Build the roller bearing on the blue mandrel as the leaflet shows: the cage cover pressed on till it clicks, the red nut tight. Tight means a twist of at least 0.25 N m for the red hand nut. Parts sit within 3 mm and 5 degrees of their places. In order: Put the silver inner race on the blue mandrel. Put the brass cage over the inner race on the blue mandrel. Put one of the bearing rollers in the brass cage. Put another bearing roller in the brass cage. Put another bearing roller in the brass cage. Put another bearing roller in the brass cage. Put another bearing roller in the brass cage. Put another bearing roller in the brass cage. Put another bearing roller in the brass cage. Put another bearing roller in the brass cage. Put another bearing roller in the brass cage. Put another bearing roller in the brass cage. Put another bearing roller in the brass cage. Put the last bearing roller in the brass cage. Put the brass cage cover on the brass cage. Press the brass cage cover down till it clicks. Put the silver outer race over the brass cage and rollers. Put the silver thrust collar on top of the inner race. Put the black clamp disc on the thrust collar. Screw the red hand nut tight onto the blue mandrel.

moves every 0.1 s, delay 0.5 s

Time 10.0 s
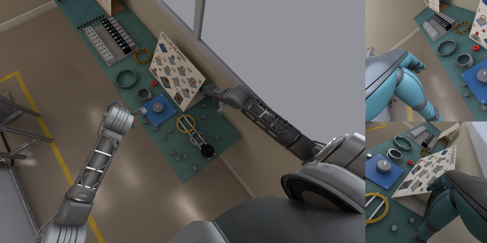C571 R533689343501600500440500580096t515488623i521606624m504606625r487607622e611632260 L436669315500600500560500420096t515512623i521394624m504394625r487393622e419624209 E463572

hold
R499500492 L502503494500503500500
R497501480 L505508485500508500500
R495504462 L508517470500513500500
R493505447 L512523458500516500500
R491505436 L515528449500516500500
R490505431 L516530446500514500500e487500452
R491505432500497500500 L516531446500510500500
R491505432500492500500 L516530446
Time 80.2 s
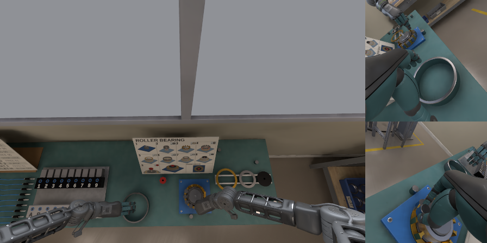C569 R529739222500600500408500461008t515531624i516562625m507545563r490543556e614630221 L424733219500600500400500498096t515530613i521377613m504377614r487376611e369603204 E500569

R501502500
hold
hold
R500502500t502513496i501488496
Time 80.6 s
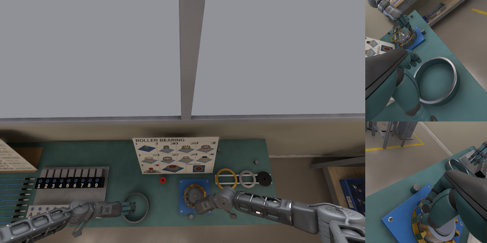C569 R529742223500600500408500461008t515531624i516562625m507545563r490543556e612631221 L424733219500600500400500498096t515530613i521377613m504377614r487376611e369603204 E500569

Rt500504499i500496499
R500502500t500499500i500501500
R501499501500501500500t500497500i501503500
R504490504500506500500t500495500i501505500
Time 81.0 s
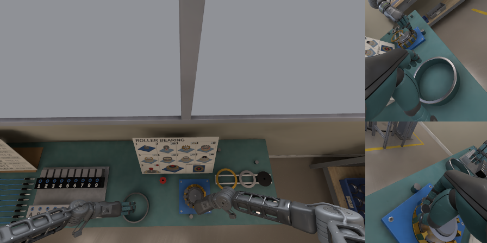C569 R529742222500600500408500461008t515531624i516562625m507545563r490543556e612631221 L424733219500600500400500498096t515530613i521377613m504377614r487376611e369603204 E500569

R509480509500511500500t500491500i500509500m500498503r500498504
R524481523500516500500t499493500m500500506r500499505
R537488538500518500500i499505500m500500506r500499505
R547495549500520500500t500499500m499500506r500499506
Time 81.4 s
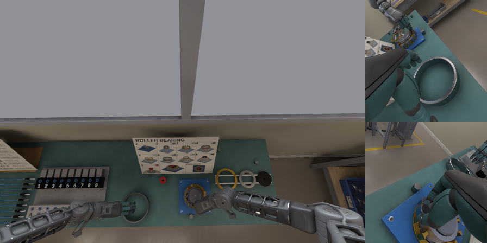C569 R529743223500600500408500461010t516529624i516563625m507545563r490543556e611631221 L424733219500600500400500498096t515530613i521377613m504377614r487376611e369603204 E500569

R548498550500520500500m499499505
R549501550500520500500m500499504r500499504
R549501550500520500500m500500502
R547501551500520500500m500500501
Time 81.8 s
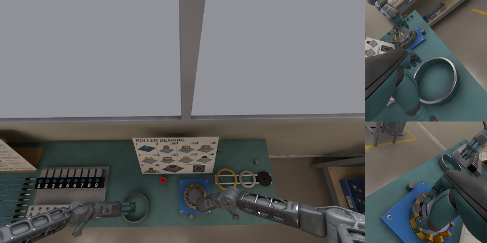C569 R535737229500600500403500477022t515521624i516572625m507544567r490542560e620625219 L424733219500600500400500498096t515530613i521377613m504377614r487376611e369603204 E500569

R543500553500520500500m500500501
R532500558500520500500
R520500563500520500500
R501500565501520500500e484508526
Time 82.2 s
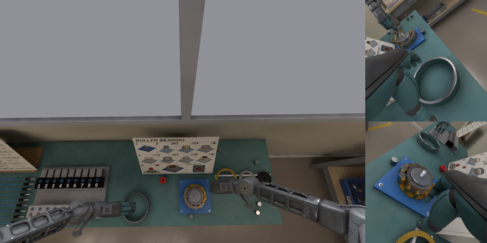C569 R554736249500600500400500504023t515521624i515573625m506543573r490540565e626619219 L424733219500600500400500498096t515530613i521377613m504377614r487376611e369603204 E500569

R486503564501520499500
R477512558501520499500
R476522549500519500500
R484527528500517500500
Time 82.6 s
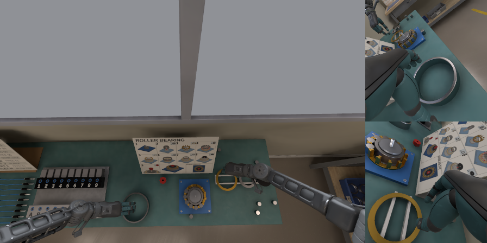C569 R569736271500600499405500531023t515521624i515573625m506543574r490540566e625620221 L424733219500600500400500498096t515530613i521377613m504377614r487376611e369603204 E500569

R493525513501514499500
R500517501501509499500
hold
R501501500
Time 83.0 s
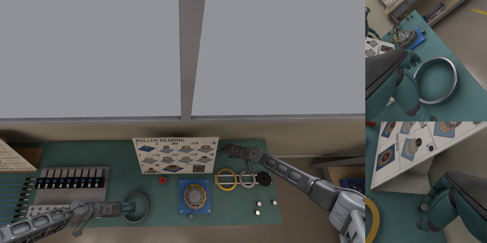C569 R564739295500600500417500556023t515521624i515573625m506543574r490540566e613626233 L424733219500600500400500498096t515530613i521377613m504377614r487376611e369603204 E500569

hold
hold
R498501498t500504500i500496500
R497502497
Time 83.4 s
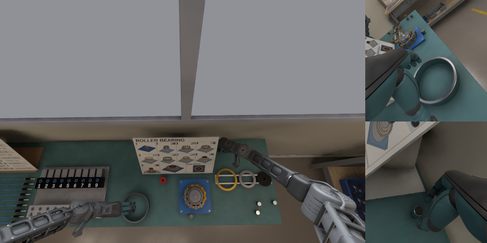C569 R561748300500600500428500569023t515521624i515573625m506543574r490540566e605631234 L424733219500600500400500498096t515530613i521377613m504377614r487376611e369603204 E500569

R497506497t500504500i500496500
R498509498t500504500i500496500
R499510499i500496500
R500508501t500503500i500496500
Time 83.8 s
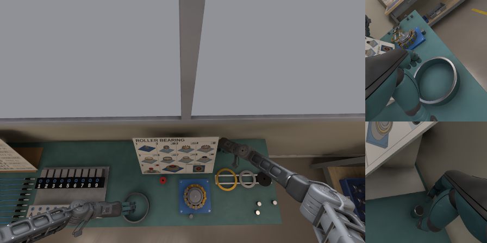C569 R561748300500600500428500569023t515521624i515573625m506543574r490540566e606631234 L424733219500600500400500498096t515530613i521377613m504377614r487376611e369603204 E500569

R500505500t500504500i500496500
R500502500i500496500
Rt500504500i500496500
Rt499500500i500499500
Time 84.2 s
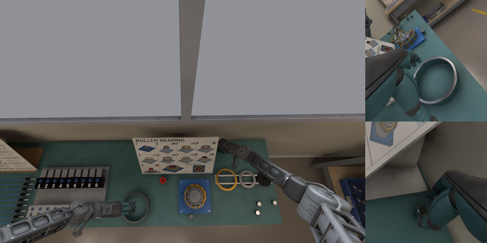C569 R560750299500600500428500569015t515526624i515568625m506543574r490540566e602634233 L424733219500600500400500498096t515530613i521377613m504377614r487376611e369603204 E500569

Rt500506498i501493498m500500499r500500499
Rt501513496i502487496m500500497r500500497
R502497500500503499500t501517495i502484495
R504494498500506500500i502485495m500500497r500500497
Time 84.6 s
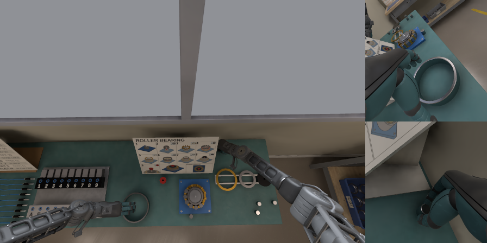C569 R560752300500600500428500569010t515529624i515564626m506543574r490540566e600635232 L424733219500600500400500498096t515530613i521377613m504377614r487376611e369603204 E500569

R502490498501507501500t502517495i502484495m500500497r500500497e520484512
R498490496500506501500m500500497
R504491495500507500500m500500497r500501497e517472532
R523493481503513502500m500500497r500501497e524477509
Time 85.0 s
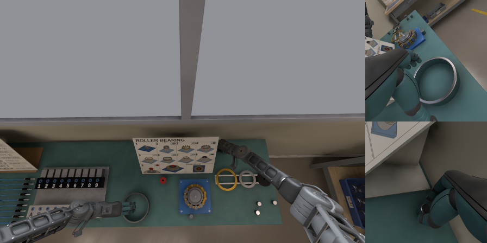C569 R560752299500600500429500570008t515531624i516562625m506543572r490540563e601634232 L424733219500600500400500498096t515530613i521377613m504377614r487376611e369603204 E500569

R540494461507521505500e535487473
R547495446510526506500t502516495i503484494m500500497r500501497e537494450
R545494444511527506500e529496449
R531493442511527504500e519498455
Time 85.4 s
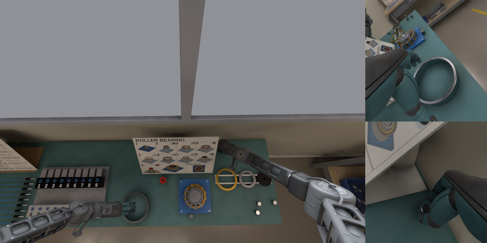C569 R560748298500600501436499577007t515531624i515562625m507544568r490541560e608626241 L424733219500600500400500498096t515530613i521377613m504377614r487376611e369603204 E500569

R515493436510528503500m500501498r500501499e510502459
R489494437507528501500
R467494444505528500500
R449495452502528499500
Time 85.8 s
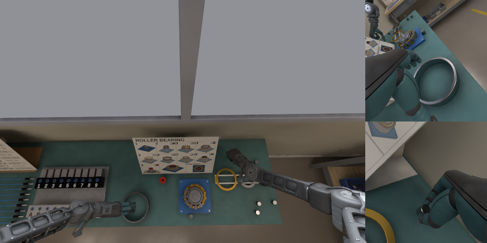C569 R577745282495599513464486592007t515531624i516562625m507544565r490542556e621621227 L424733219500600500400500498096t515530613i521377613m504377614r487376611e369603204 E500569

R442496456499528499500
R441495460496527500500e459530477
R441494462494527502500e456528479
R443494463492527503500e454524479
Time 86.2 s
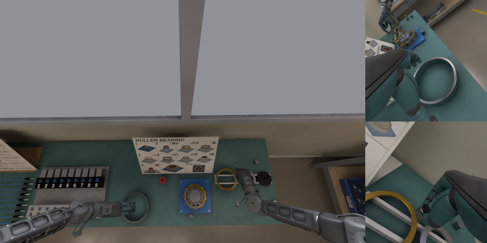C569 R576742259500597525501475597008t515531624i516562625m507545563r490543555e622625212 L424733219500600500400500498096t515530613i521377613m504377614r487376611e369603204 E500569

R445495463490528505500e454521478
R456496471489525507500
R470497480489522508500
R485498490492514506500
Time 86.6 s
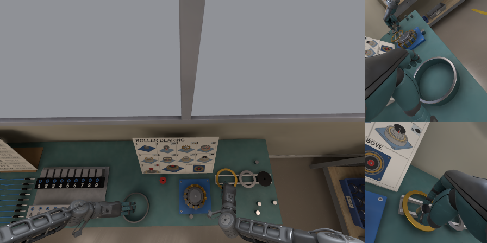C569 R554740242507598520538479590008t515531624i516562625m507545563r490543555e607636202 L424733219500600500400500498096t515530613i521377613m504377614r487376611e369603204 E500569

R493499496496507503500
hold
Rt503517495
hold
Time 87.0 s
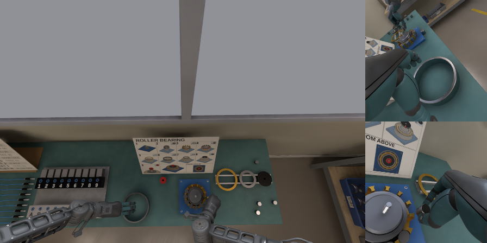C569 R536739229503600503568496573008t515531624i516562625m507545563r490543555e592642195 L424733219500600500400500498096t515530613i521377613m504377614r487376611e369603204 E500569

R500500500
R498501500
R497503499
R497505500
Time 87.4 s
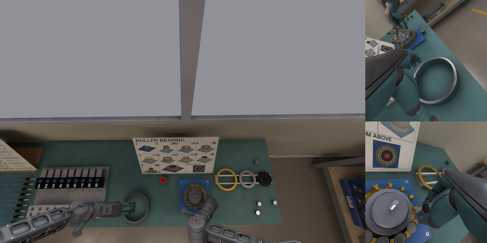C569 R534738228500600500572500569008t515531624i516562625m507545563r490543555e591643194 L424733219500600500400500498096t515530613i521377613m504377614r487376611e369603204 E500569

R498505501
R499505502
R499505502
R499505501
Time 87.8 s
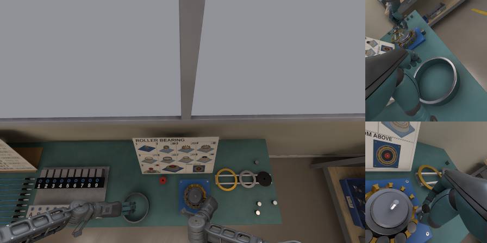C569 R534739228500600500572500569008t515531624i516562625m507545563r490543555e590643194 L424733219500600500400500498096t515530613i521377613m504377614r487376611e369603204 E500569

R499504500
hold
hold
hold
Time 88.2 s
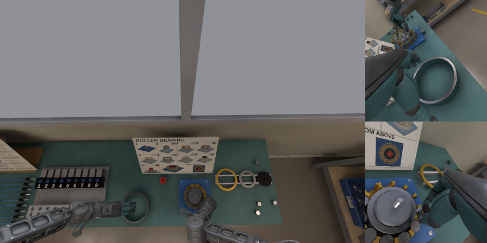C569 R533741228500600500572500569008t515531624i516562625m507545563r490543555e588644194 L424733219500600500400500498096t515530613i521377613m504377614r487376611e369603204 E500569

R499501500t502511497i501490497
R500502500t500503499i500498499
Rt500498500i500501500
R501500500t500496500i500503500
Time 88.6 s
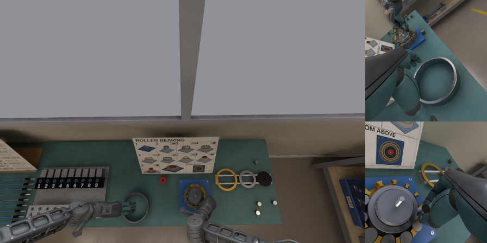C569 R533742228500600500572500569008t515531624i516562625m507545563r490543555e588644194 L424733219500600500400500498096t515530613i521377613m504377614r487376611e369603204 E500569

R508495499t500493500i500506500m500500501r500500501
R520492496500499500500t500491500i500509500m500499505r500499505
R540495492500492500500t500494500i500506500m500498507e540485500
R556501489500484500500m500499507r500499505e553477504
R566505487500477500500m500500506r500499505e558470506
